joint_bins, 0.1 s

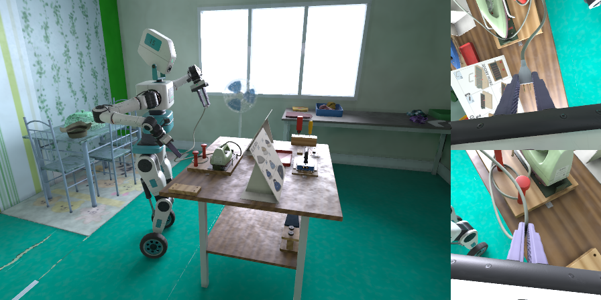R joints 100 139 -107 122 -71 63 -60, 243 -467 132, 49 35 -80, 58 -81 1, 7. L joints 115 31 -82 121 -82 85 -24, 389 33 339, 35 -20 -91, -82 41 -40, 26. Torso joints 388. Base. Camera 479 -2008 679, 2 95 -32, 100 -2 0

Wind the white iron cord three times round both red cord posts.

125 129 128 135 126 125 139 0 128 132 128 129 128 129 125 33 128 128 128 128
